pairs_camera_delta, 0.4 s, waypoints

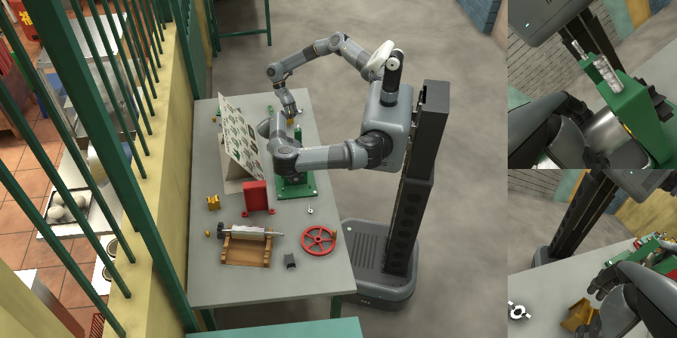R 178 -290 2270, 8 68 73, 45 63 -64, 50, tips 17 14 124, 27 80 125, 6 80 125, -16 80 121. L 177 -36 2016, 9 69 72, -100 9 3, 47, tips 17 -13 123, 26 -76 125, 6 -76 125, -15 -77 122. Base. Camera 1547, -9 -68 -73

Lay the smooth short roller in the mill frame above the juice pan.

R: position x=+2 y=+16 z=+17 grip=+1 thumb thumb_x=+0 thumb_y=+0 thumb_z=+0 index index_x=+0 index_y=+0 index_z=+0 middle middle_x=+0 middle_y=+0 middle_z=+0 ring ring_x=+0 ring_y=+0 ring_z=+0 | L: position x=+0 y=-2 z=-1 rotation rx=+0.0 ry=+0.0 rz=+0.1 grip=-15 thumb thumb_x=+2 thumb_y=-40 thumb_z=-12 index index_x=-1 index_y=+23 index_z=-6 middle middle_x=+0 middle_y=+13 middle_z=-4 ring ring_x=+0 ring_y=+6 ring_z=-1 | base forward=+0 left=+0 turn_left=+0.0
